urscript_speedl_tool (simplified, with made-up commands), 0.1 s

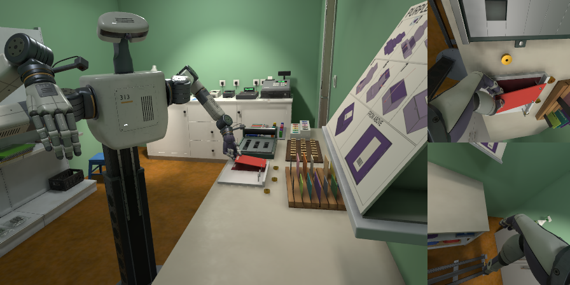R -331 176 596, 0 100 0, 64 0 -77, 96, tips 15 -12 123, 21 106 124, 4 106 125, -13 107 122, -28 104 102. L 110 499 1367, 35 18 -92, 14 -98 -13, 0, tips 15 -40 123, 23 -53 125, 5 -52 125, -10 -43 56, -22 -41 51. Base. Camera 559, -1 29 96, 100 5 0

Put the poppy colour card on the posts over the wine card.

right: speedl(in_tool([0.000, 0.000, 0.000, 0.00, 0.00, 0.00]), a=5)
right: rq_move(0)
right: set_thumb([0.000, 0.000, 0.000])
right: set_index([0.000, 0.000, 0.000])
right: set_middle([0.000, 0.000, 0.000])
right: set_ring([0.000, 0.000, 0.000])
right: set_little([0.000, 0.000, 0.000])
left: speedl(in_tool([0.005, -0.013, 0.005, 0.18, 0.02, -0.20]), a=5)
left: rq_move(254)
left: set_thumb([0.000, 0.000, 0.000])
left: set_index([0.000, 0.000, 0.000])
left: set_middle([0.000, 0.000, 0.000])
left: set_ring([0.000, 0.000, 0.000])
left: set_little([0.000, 0.000, 0.000])
set_base([0.000, 0.000, 0.00])
